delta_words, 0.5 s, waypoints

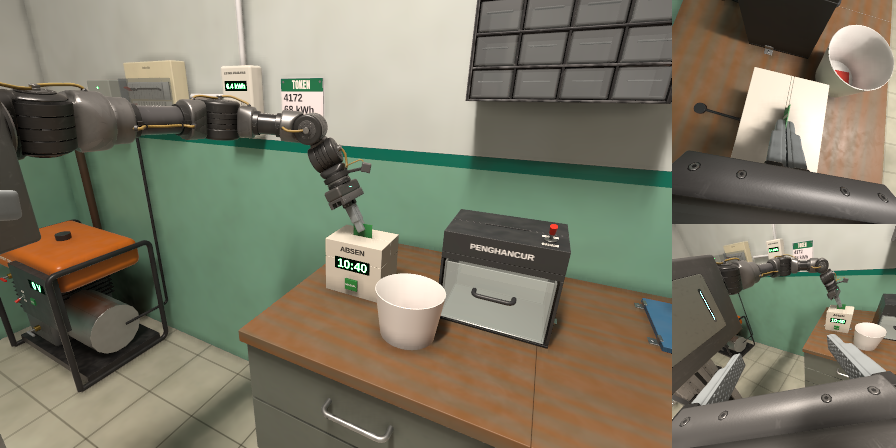R -293 81 238, -3 26 96, 99 -10 6, 110. L 66 340 905, 45 86 -25, -49 0 -87, 0. Camera 516, 0 35 94, 100 0 0

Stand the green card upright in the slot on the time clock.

R away 1 L right 1 down 1 away 1 tipaway 0 open 30
